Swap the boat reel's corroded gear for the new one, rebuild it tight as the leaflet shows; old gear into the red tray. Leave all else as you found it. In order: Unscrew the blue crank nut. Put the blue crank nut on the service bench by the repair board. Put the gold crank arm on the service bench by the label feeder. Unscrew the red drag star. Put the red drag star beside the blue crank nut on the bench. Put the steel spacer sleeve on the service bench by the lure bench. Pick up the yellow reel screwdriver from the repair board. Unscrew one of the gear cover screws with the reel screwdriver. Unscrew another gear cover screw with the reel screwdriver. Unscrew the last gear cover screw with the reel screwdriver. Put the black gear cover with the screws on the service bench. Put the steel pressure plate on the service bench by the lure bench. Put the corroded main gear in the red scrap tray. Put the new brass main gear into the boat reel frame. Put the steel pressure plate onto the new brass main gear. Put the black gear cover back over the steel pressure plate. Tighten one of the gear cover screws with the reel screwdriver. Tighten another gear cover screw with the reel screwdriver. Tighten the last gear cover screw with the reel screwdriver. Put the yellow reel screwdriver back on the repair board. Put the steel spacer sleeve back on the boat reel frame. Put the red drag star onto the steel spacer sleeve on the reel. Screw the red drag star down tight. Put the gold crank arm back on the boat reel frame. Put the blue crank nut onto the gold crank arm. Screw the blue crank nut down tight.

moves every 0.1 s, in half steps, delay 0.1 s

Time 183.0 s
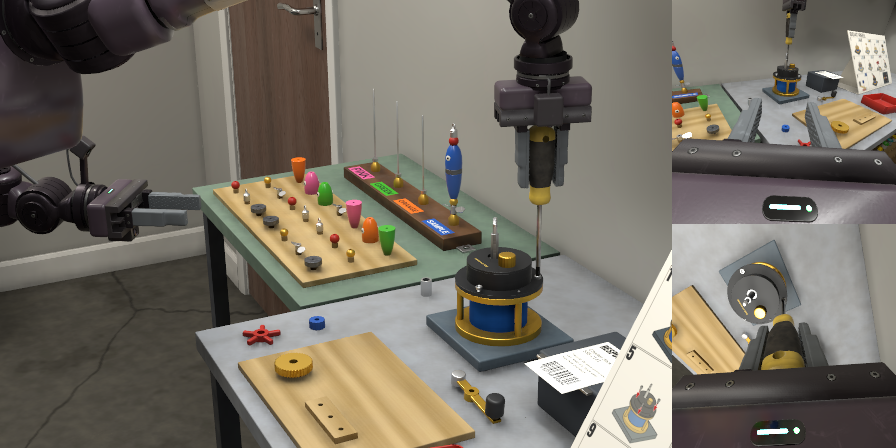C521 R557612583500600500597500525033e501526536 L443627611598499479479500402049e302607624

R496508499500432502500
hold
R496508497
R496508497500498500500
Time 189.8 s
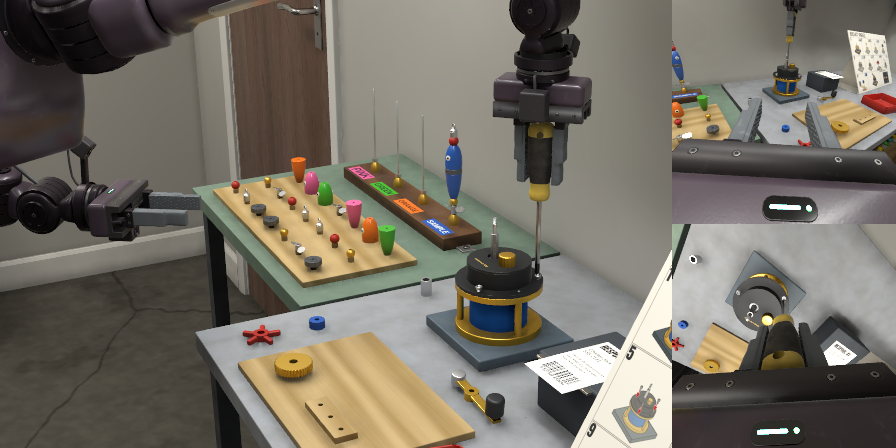C521 R557611582499600500578500438033e502530535 L444627611598499479479500402049e302607624

R496496501500614498500
R496496501500614498500
R496498501500614500500e501502506
R496498501500614500500
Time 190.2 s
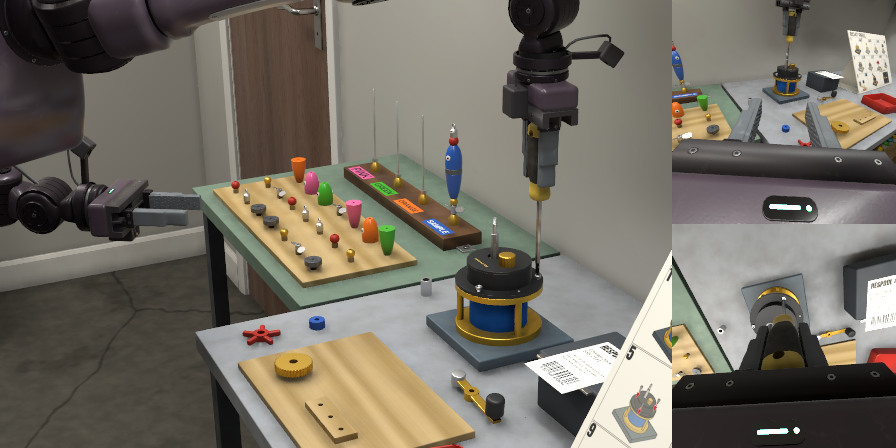C521 R556611583500600500503500400033e503532534 L444627611598499479479500402049e302607624

R495496503500614500500e501500506
R496498501500614500500
R498498502500616500500e500498508
R498498502500616500500
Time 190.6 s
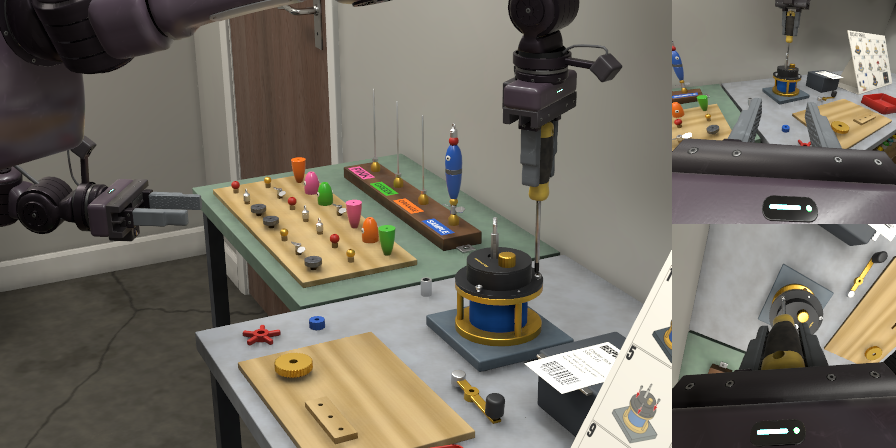C521 R556611583500600500425500433033e503532534 L444627611598499479479500402049e302607624

R500496502500614500500e500498508
R498498500500614500500
R500496502500614498500e501498506
R498498500500616500500
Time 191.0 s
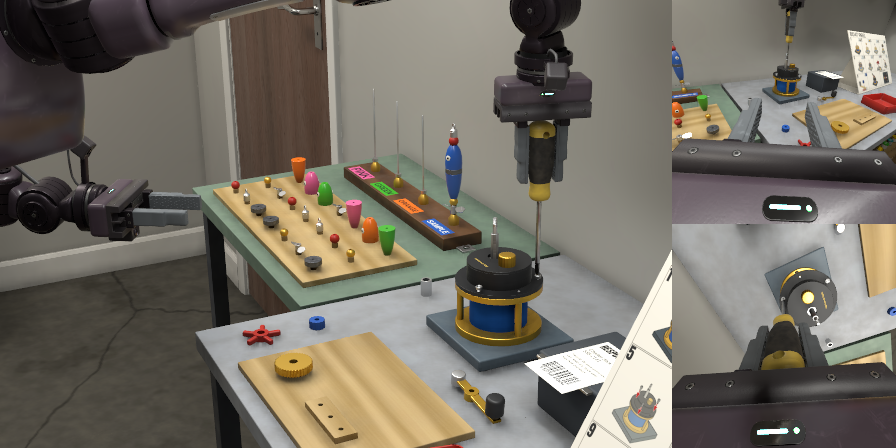C521 R557611584500600500400500503033e503532535 L444627611598499479479500402049e302607624

R498496500500616500500e500498508
R498498498500606500500
R498500500500566500500
R496506497500516500500
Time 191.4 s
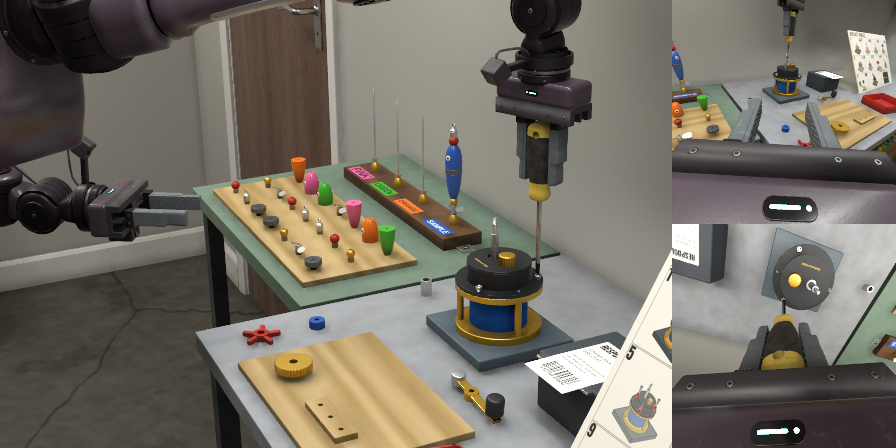C521 R557611583500600500441500581033e503533535 L444627611598499479479500402049e302607624

R496506499500456500500e499492506
R494504501500408500500
R494504501500388500500
R494506501500384500500
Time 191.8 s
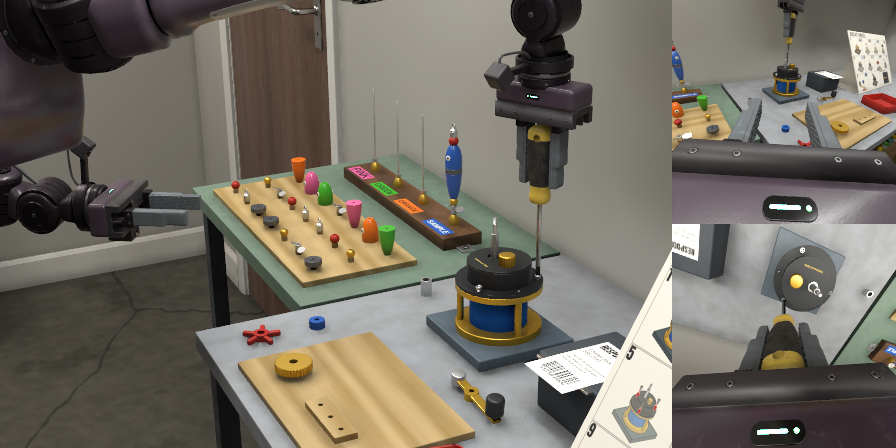C521 R557612583500600500419500559033e503531535 L443627611598499479479500402049e302607624

R494506499500384500500e497486504
R494506499500386502500
R494506499500384502500
R494506499500384502500
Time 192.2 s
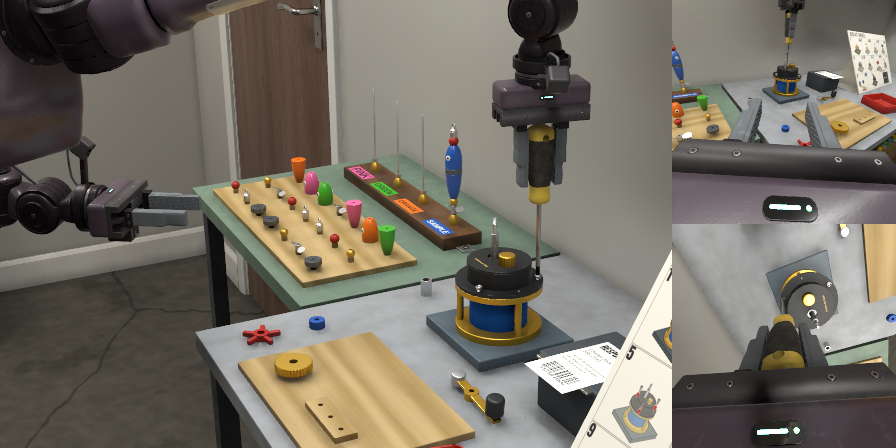C521 R557612583501600500403501477033e502528536 L443627611598499479479500402049e302607624

R494506497502384502500
R494506497502384502500
R494506497500384502500
R494506497500386502500e500502500
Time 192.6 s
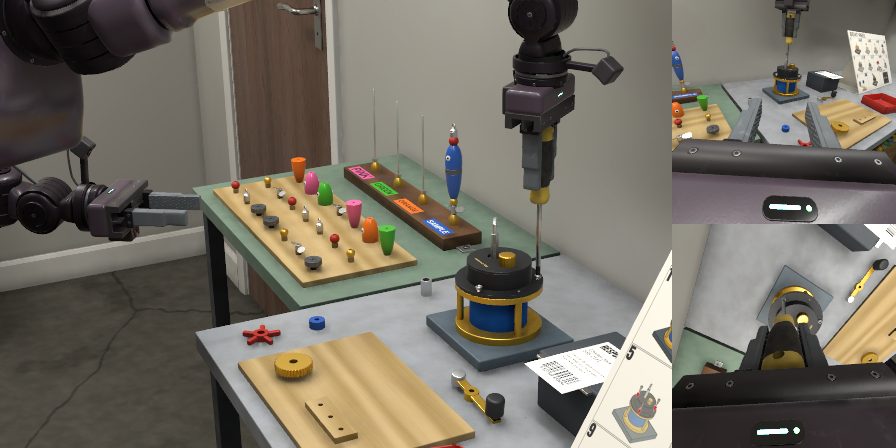C521 R557612583500600500456500410033e502526536 L443627611598499479479500402049e302607624

R496506497500386502500
R496506497502384502500e502504500
R497506495502384502500
R496506497500384502500e502506502
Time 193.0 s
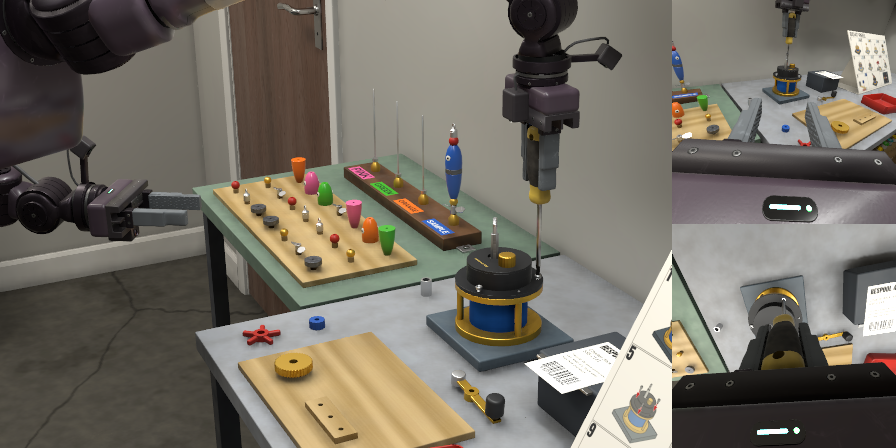C521 R557612583500600500540499408033e501526536 L443627611598499479479500402049e302607624

R496506497500384502500
R498506498500384502500e501506504
R498506498500384502500
R498506498500386502500
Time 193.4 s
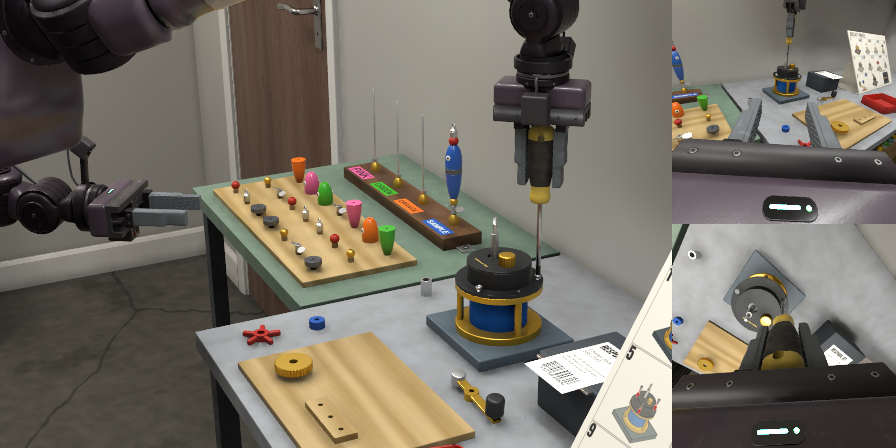C521 R557612583500600500596500472033e501526536 L443627611598499479479500402049e302607624

R498506500500384502500e501504504
R496506499500392500500
R496506499500434500500
R496506497500476502500
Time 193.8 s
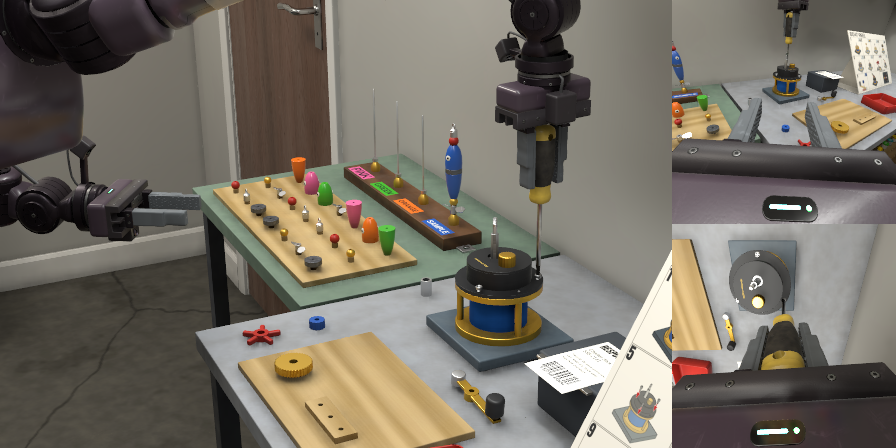C521 R557612583501600500585500553033e501525536 L443627611598499479479500402049e302607624

hold
hold
R496496499
R496490499500508500500
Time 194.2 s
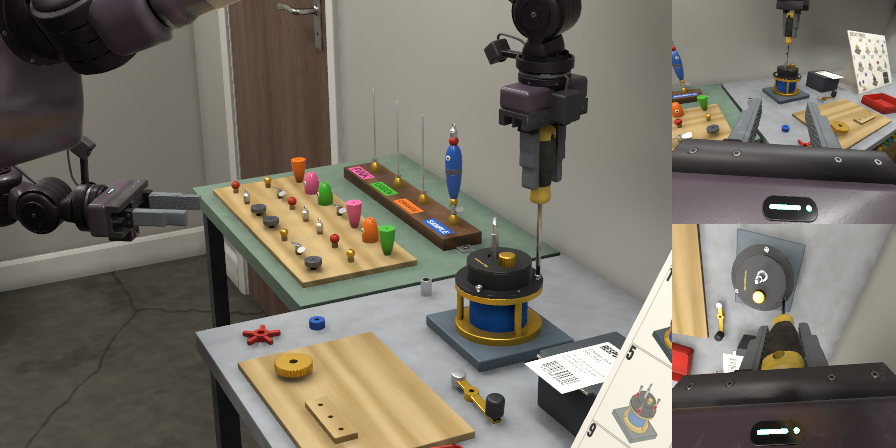C521 R557612583500600500578500562033e501525537 L443627611598499479479500402049e302607624

R494488499500548500500
R492490498500592500500
R494496499500612500500
R496498499500614500500
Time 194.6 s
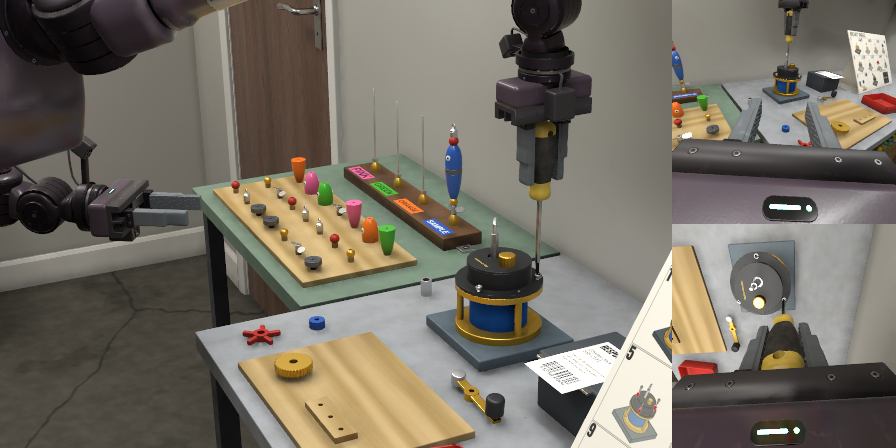C521 R557611583500600500598500520033e502527535 L444627611598499479479500402049e302607624

R494498499500614500500
R494496499500616498500
R494496501500616498500e502506500
R494498501500614500500
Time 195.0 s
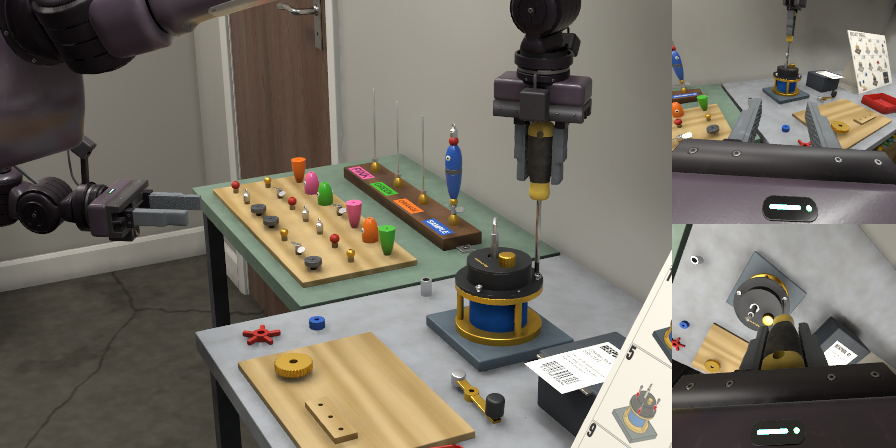C521 R557611582500600500578500438033e502530534 L444627611598499479479500402049e302607624

R495498503500614500500
R496498501500616500500
R498496502500614500500e502502509
R498498502500614500500
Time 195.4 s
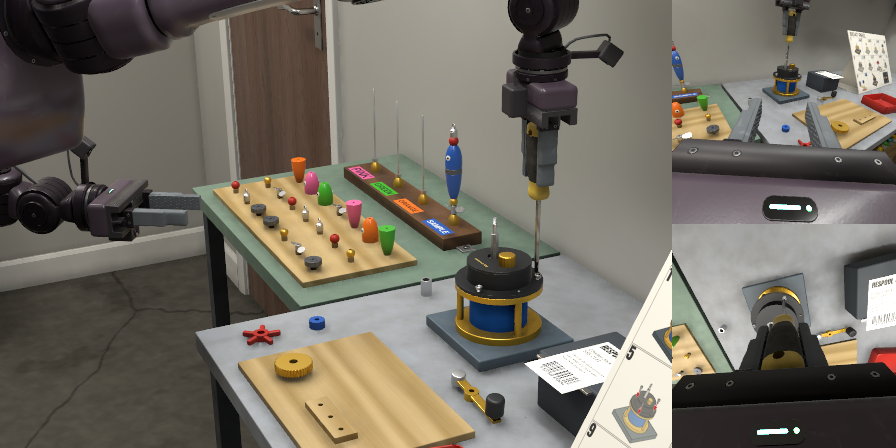C521 R556611583500600500503500400033e503532534 L444627611598499479479500402049e302607624

R496496501500614500500e501500506
R496498501500614500500
R498496502500614500500e500498508
R498498500500616500500
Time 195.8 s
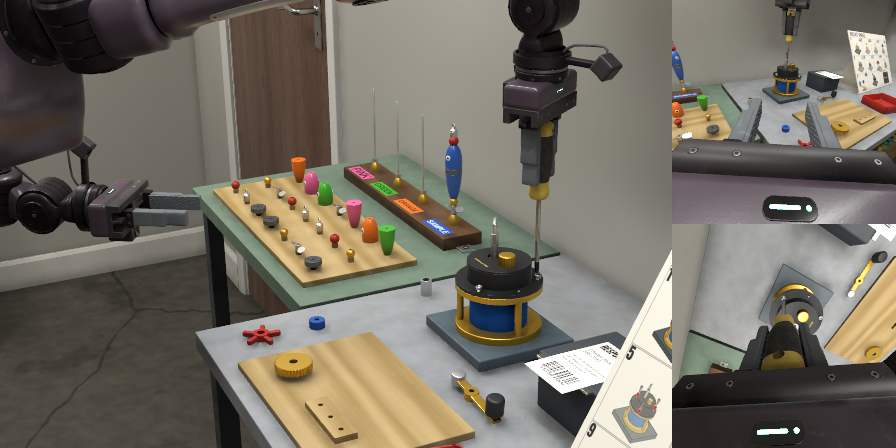C521 R556611583500600500425500433033e503532534 L444627611598499479479500402049e302607624

R500496502500616500500e500498508
R498498500500616500500
R498496502500614500500e500496508
R498498500500614500500
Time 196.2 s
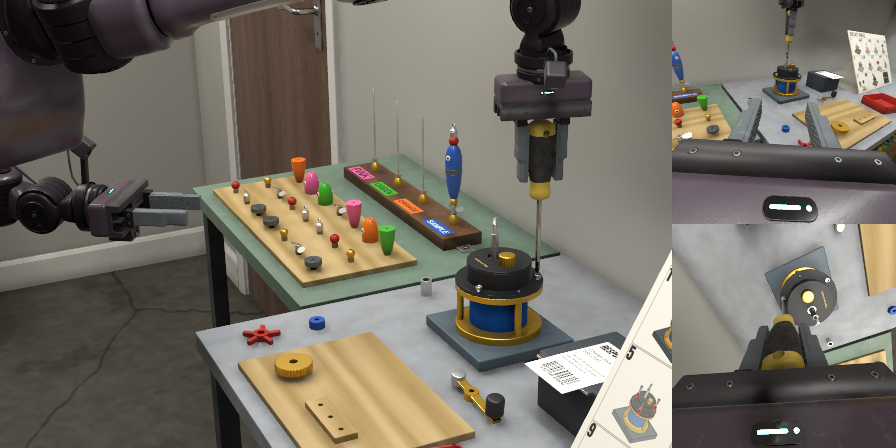C521 R557611583500600500401500515033e503532535 L444627611598499479479500402049e302607624

R500496500500614500500e500498508
R499500496500606500500
R498502500500566500500
R496508497500516500500
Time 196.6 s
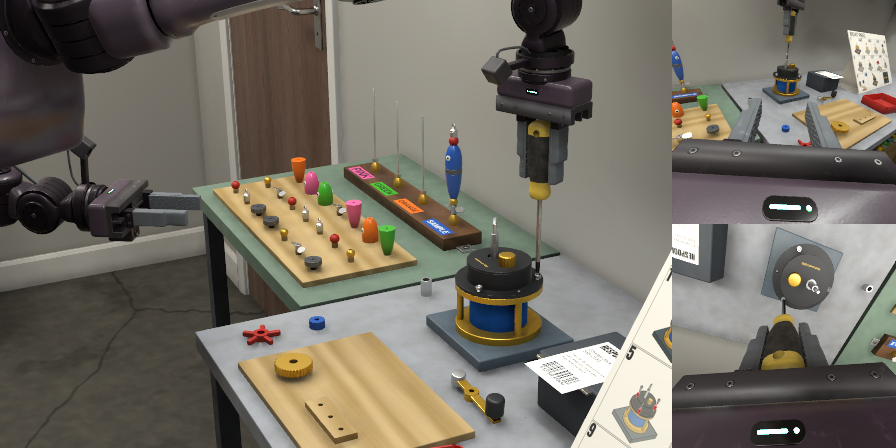C521 R557611584500600500437500577033e503532535 L444627611598499479479500402049e302607624

R496504501500456500500e499494506
R494502501500408500500
R494504501500388500500
R494504501500386500500e497488504
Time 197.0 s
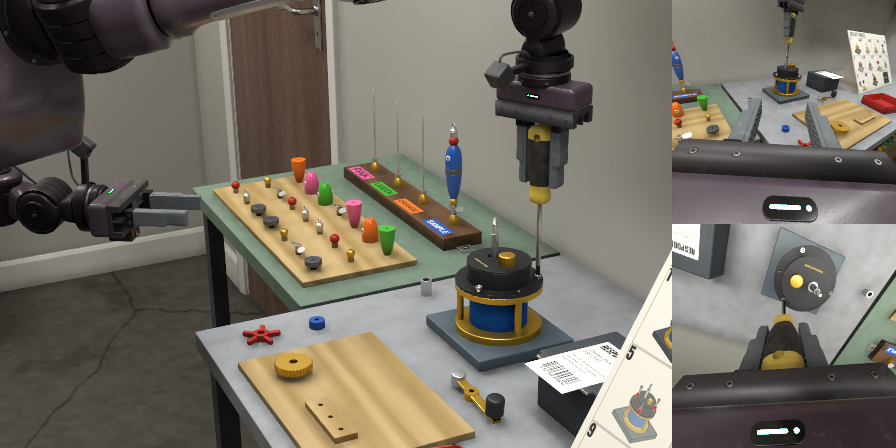C521 R557612583500600500413500550033e503531535 L443627611598499479479500402049e302607624

R494506501500384500500
R494506499500384502500
R494504499500386502500
R494504499500384502500e497486506
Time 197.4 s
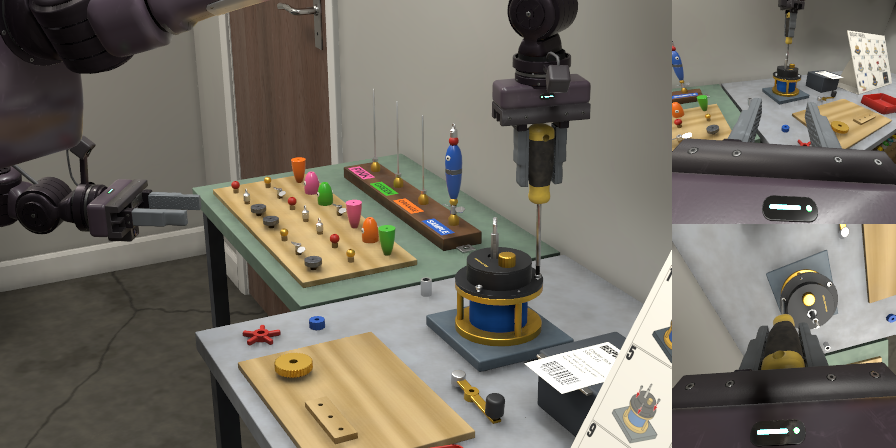C521 R557612583501600500403501477033e502529536 L443627611598499479479500402049e302607624

R494504499502384502500
R494504497502384502500
R494504497500386502500
R494504497500384500500e500504498
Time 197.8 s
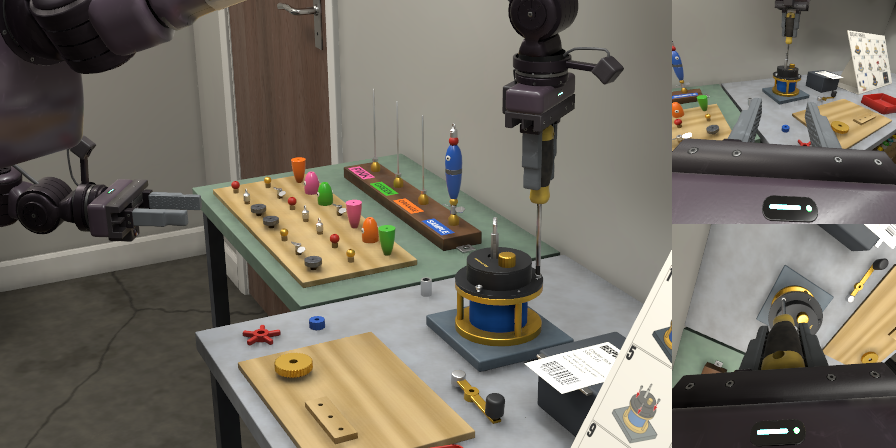C521 R557612583500600500466500406033e501525536 L444627611598499479479500402049e302607624

R494504497500384500500
R496504497502386502500e502506500
R496504497500384502500
R496504497500384502500e501504504
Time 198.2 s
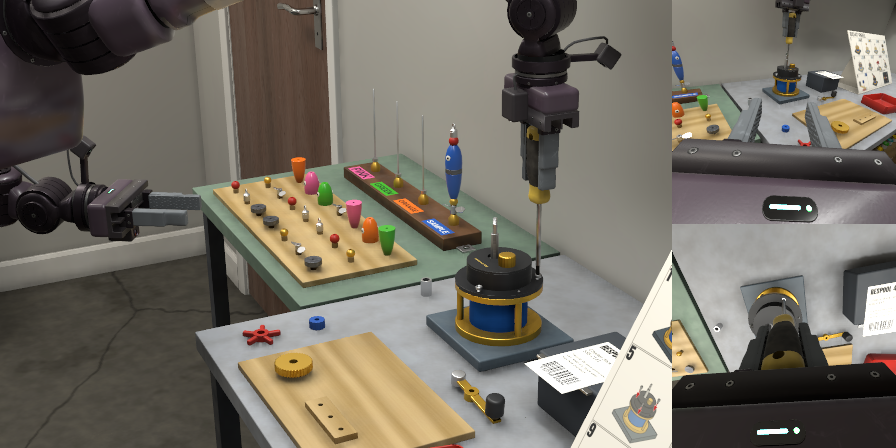C521 R557612583500600500540500408033e501526536 L443627611598499479479500402049e302607624

R496504497500384502500
R498504498500386502500e501504504
R498504498500386502500
R498504498500384502500e503506507
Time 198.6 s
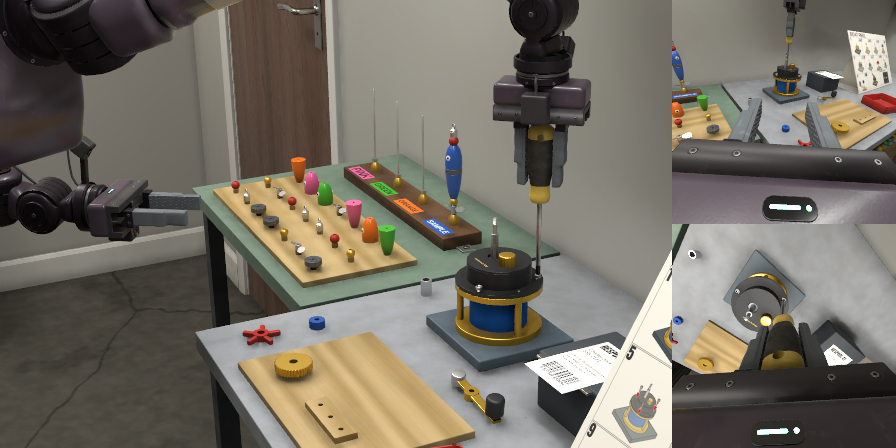C521 R557612583500600500596499472033e501525536 L443627611598499479479500402049e302607624

R498504500500384500500
R498504500500394500500
R496504499500434502500
R496504499500476502500
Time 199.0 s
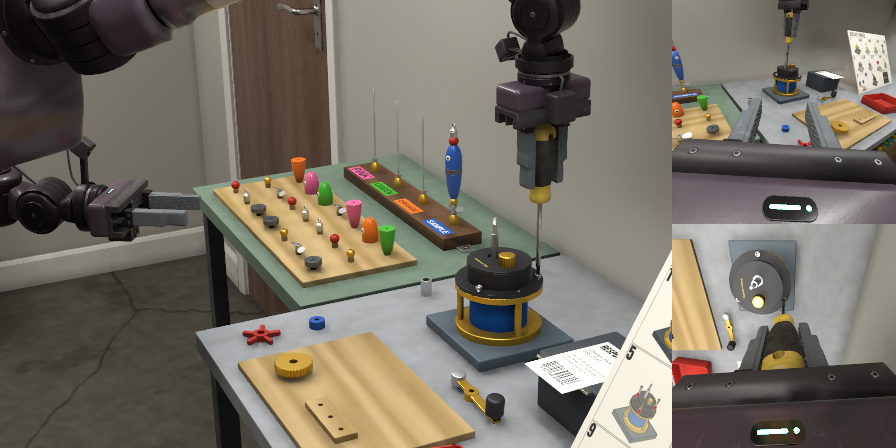C521 R557612583500600500581500558033e501524537 L443627611598499479479500402049e302607624

hold
hold
R496496497
R496488497500508500500
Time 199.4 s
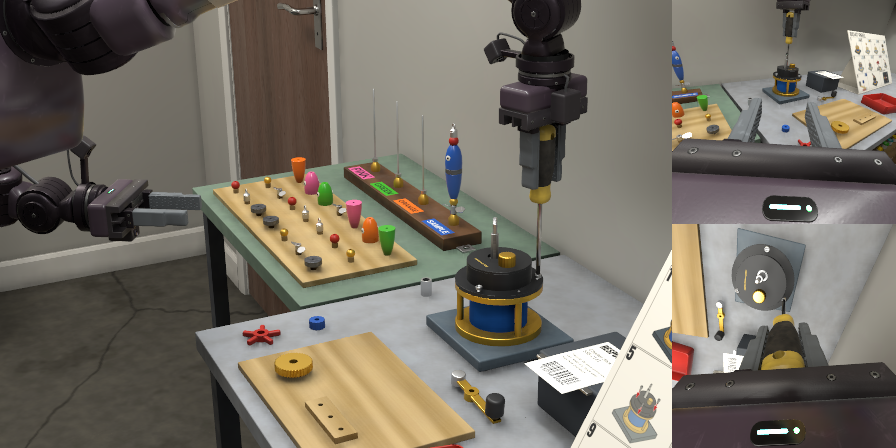C521 R557612583500600500578500562033e501524537 L444627611598499479479500402049e302607624

R494486499500550500500
R492490498500592500500
R494496499500612500500
R496498499500614500500
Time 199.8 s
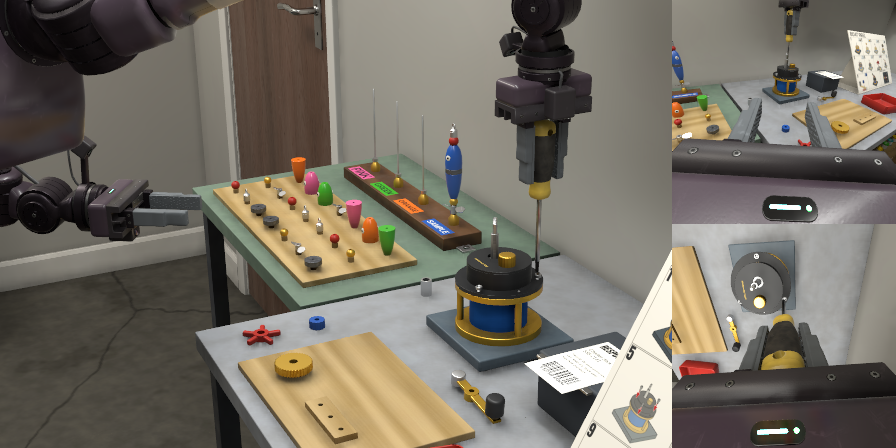C521 R557610582500600500598500520033e501526535 L444627611598499479479500402049e302607624

R496498499500614500500
R494498501500614498500
R494498501500614500500
R494498501500614500500
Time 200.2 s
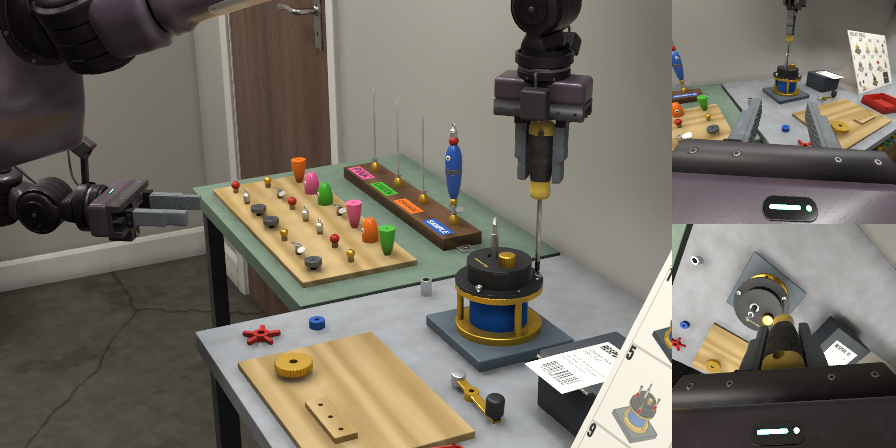C521 R557611582500600500585500447033e502529534 L444627611598499479479500402049e302607624

R496498501498616500500e501508504
R495496503500614500500
R495496503500614500500e501504504
R496498501500614500500e501498506
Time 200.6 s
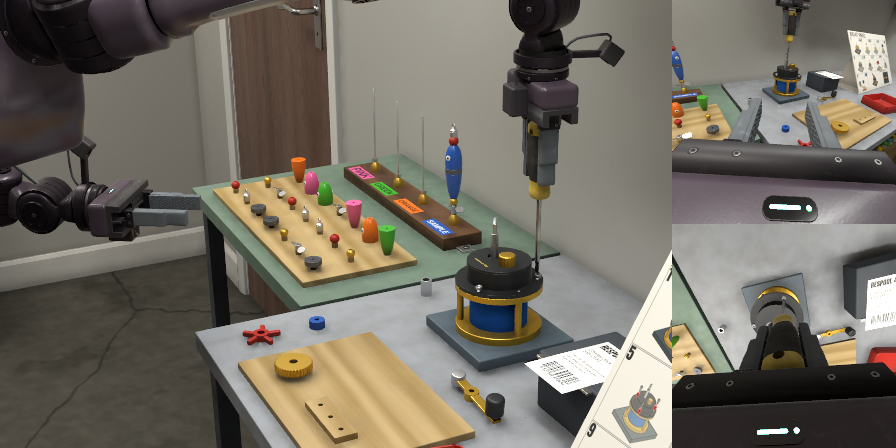C521 R556611583500600500514500401033e503531534 L444627611598499479479500402049e302607624

R498498502500614500500
R498496502500616500500e501500506
R498498502498616500500
R498498502498614500500e500498510
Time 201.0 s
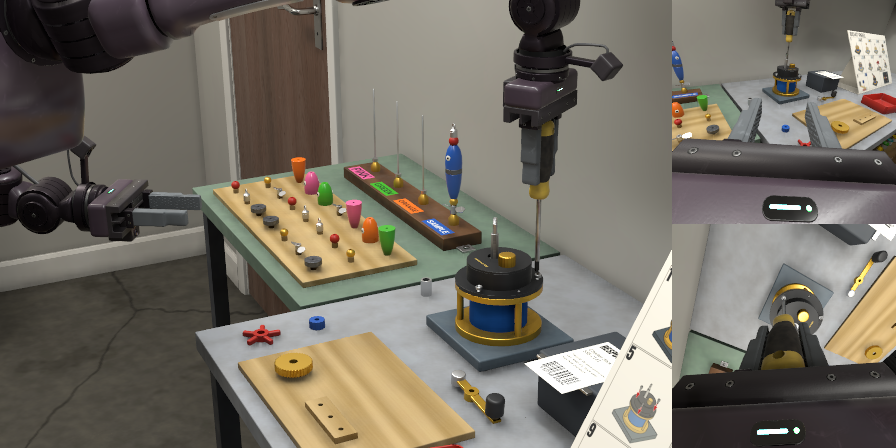C521 R556611583499600500433500426033e503532534 L444627611598499479479500402049e302607624

R498498500500614500500
R498496502500614498500e501498506
R498498500500616500500
R498496500500616500500e500496508
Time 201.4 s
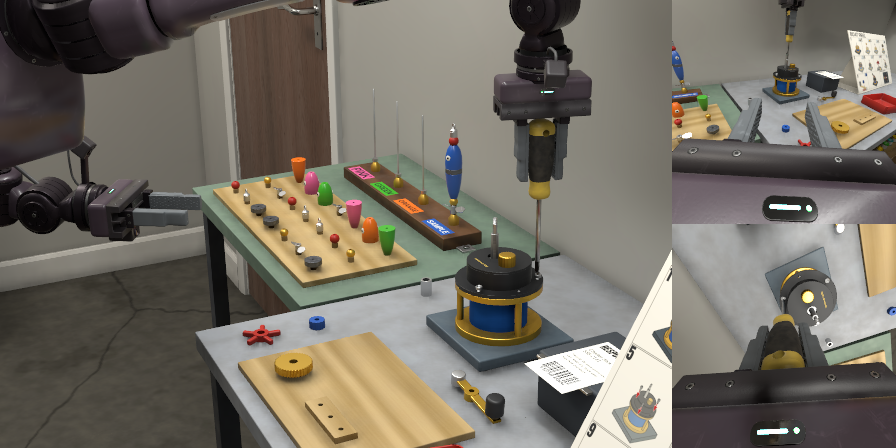C521 R557611584500600500401500514033e503532535 L444627611598499479479500402049e302607624

R498498498500614500500
R500498500500606498500e501498506
R498504498500566500500
R496504499500516500500
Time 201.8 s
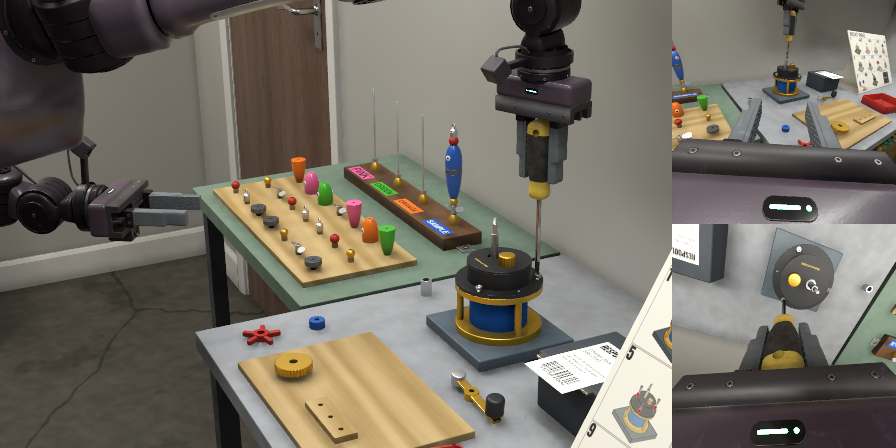C521 R557611583500600500441500581033e503531535 L444627611598499479479500402049e302607624

R494504499500456500500
R494504499500408500500
R494504501500388500500
R494504501500386500500e498488508
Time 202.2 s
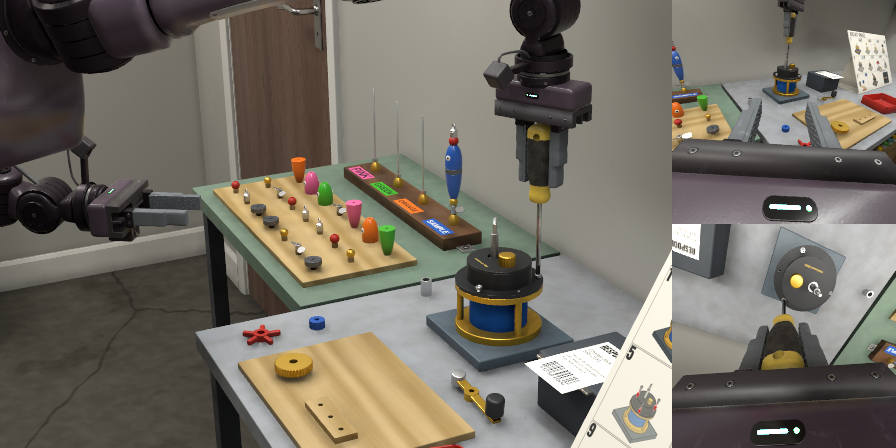C521 R557612583500600500419500559033e503531535 L444627611598499479479500402049e302607624

R494506501500384502500
R494504499500384502500
R494504499500384502500
R494504499500386502500e497486506
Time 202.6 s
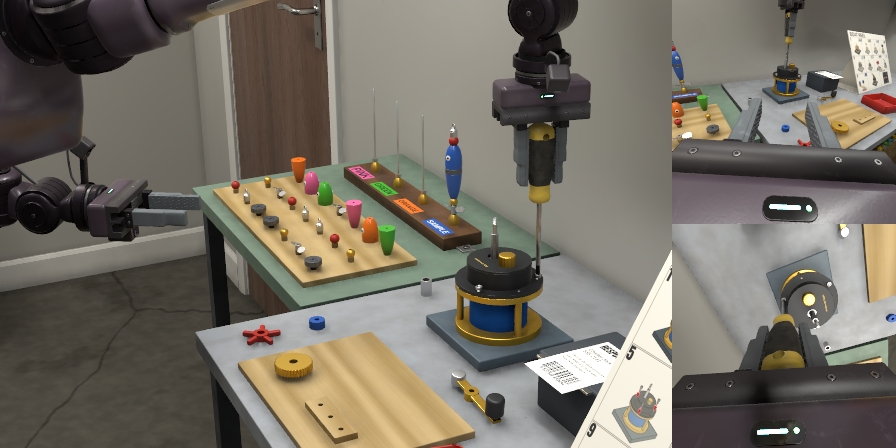C521 R557612583501600500406500466033e502528536 L443627611598499479479500402049e302607624

R494504499500386502500
R494504497502384502500
R494504497502384502500
R494504497500384500500e502506498
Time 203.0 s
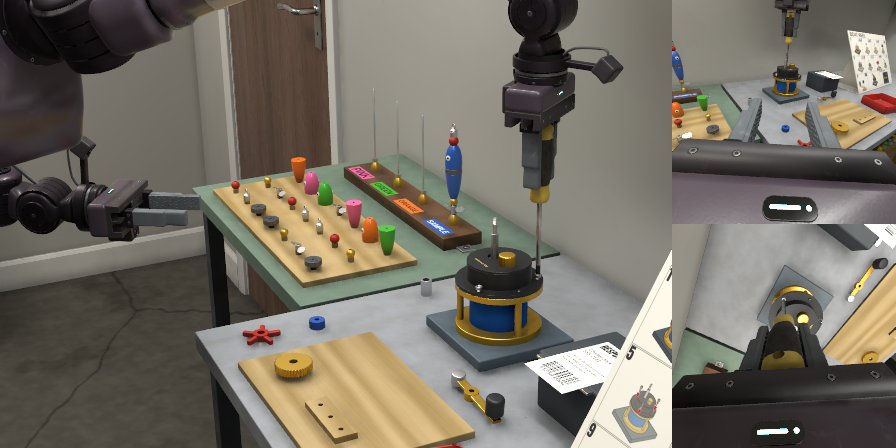C521 R557612583500600500455500411033e501526536 L443627611598499479479500402049e302607624

R494504497500384500500
R496504497502384502500e502508500
R496504497500384502500
R496504497500384502500e501504504
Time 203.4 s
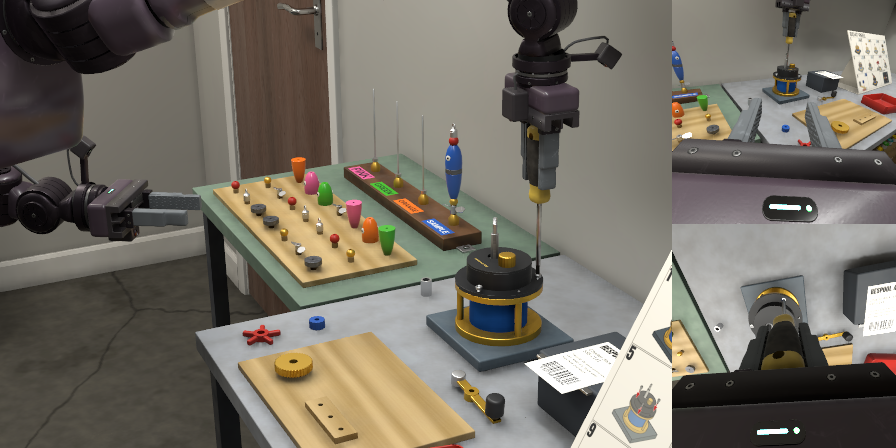C521 R557612583500600500550500413033e501526536 L444627611598499479479500402049e302607624

R496504497500384502500
R498504498500386502500e503506507
R498504498500386502500
R498504498500384502500
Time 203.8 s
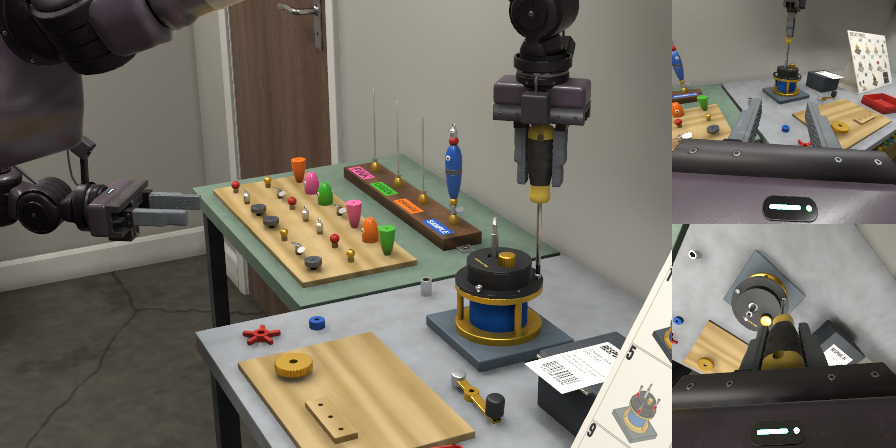C521 R557612583500600500598500482033e501526536 L443627611598499479479500402049e302607624

R498504500500384500500e501502504
R498504500500392500500
R498504500500432502500
R496504499
